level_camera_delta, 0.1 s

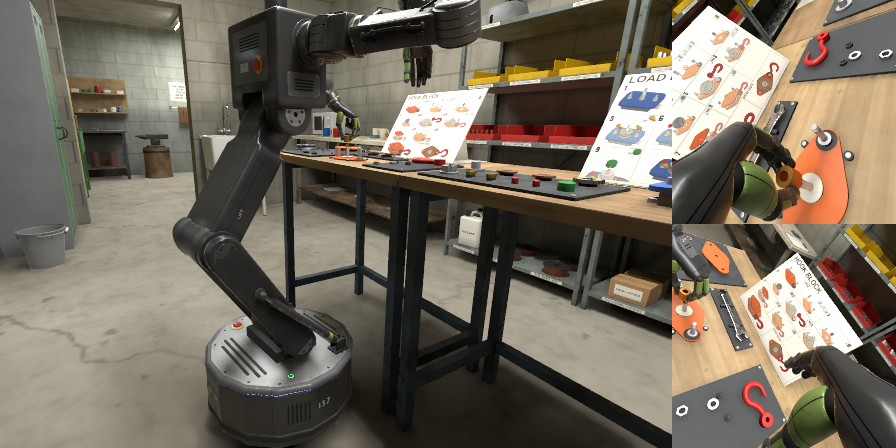R 231 -130 1206, 0 100 0, 40 0 92, 96, tips 15 -12 123, 21 106 124, 4 106 125, -13 107 122, -28 104 102. L 46 49 1497, 0 100 0, -99 0 17, 17, tips 15 -29 124, 24 -61 126, 6 -61 125, -10 -43 56, -22 -41 51. Base. Camera 996, 0 26 96, 100 -1 0

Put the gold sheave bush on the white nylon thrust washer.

R500500500t500500500i500500500m500500500r500500500l500500500 L501504502499499500485t502482495i498510497m500506498r500500500l501501501 B500500500
